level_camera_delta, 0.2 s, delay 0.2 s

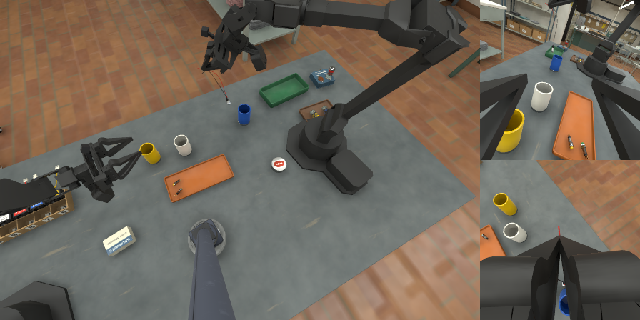R -94 410 487, -61 79 6, 9 -1 100, 0. L -277 480 274, 79 13 60, 61 -25 -75, 66. Camera 648, 0 89 45, 100 0 0

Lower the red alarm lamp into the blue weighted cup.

R563471510503510504500 L500500500
